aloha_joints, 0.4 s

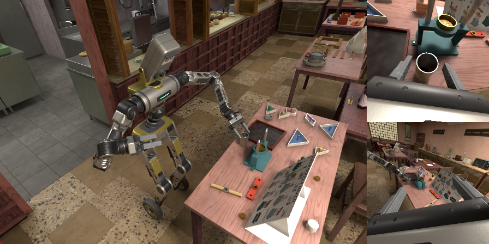R joints -2 46 47 121 -57 77 -58, 352 -310 399, 54 84 -7, 79 -47 40, 110. L joints 39 70 -66 114 -163 34 62, 503 283 91, 79 -18 -59, -22 -98 0, 73. Torso joints 435. Base. Camera 910 -755 1009, -53 60 -60, 78 63 -6
[0.673, 1.230, -1.153, 1.993, -2.848, 0.597, 1.088, 0.66, -0.030, 0.810, 0.822, 2.105, -0.990, 1.351, -1.009, 1.00, 0.435, 0.000, 0.000, 0.000]

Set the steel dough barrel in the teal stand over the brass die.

[0.555, 1.169, -1.032, 1.937, -2.849, 0.588, 1.019, 0.66, -0.031, 0.809, 0.822, 2.105, -0.990, 1.352, -1.010, 1.00, 0.435, 0.000, 0.000, 0.000]
